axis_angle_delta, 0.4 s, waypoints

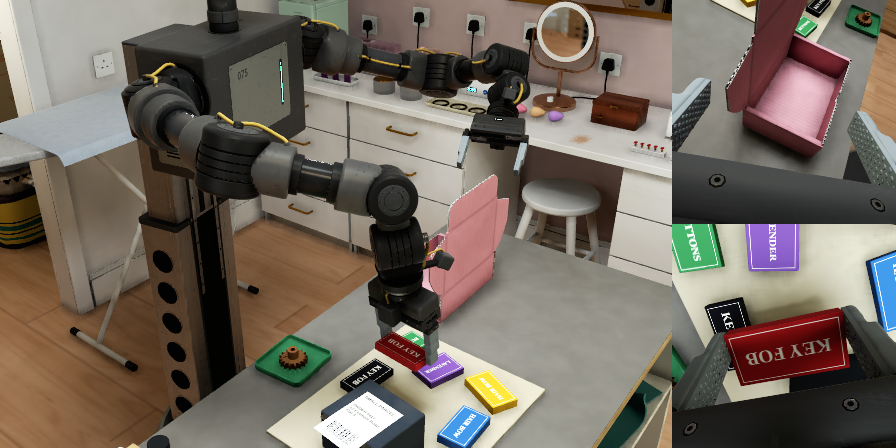R 629 -337 113, 4 16 -99, 96 -28 0, 87. L 583 178 223, 10 -86 -50, -99 -12 0, 110. Base. Camera 1028 -1274 881, -44 77 -47, 88 48 -2

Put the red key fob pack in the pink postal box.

right position: -7.6 5.5 0.4; rotation: 0.01 0.00 -1.00 26.7; gripper: 7.4
left position: 0.0 -0.1 0.0; rotation: 0.93 -0.29 0.21 0.1
base: 0.0 0.0 0.0
